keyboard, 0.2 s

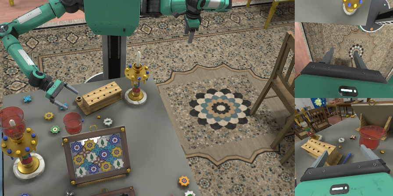R -313 1369 1166, 87 36 -33, -36 -1 -93, 110. L 280 1038 1339, 0 100 -1, -15 1 99, 65. Base. Camera 2298, 5 75 66, 100 -7 0

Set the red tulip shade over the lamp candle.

R> a20 f17 s38 e4
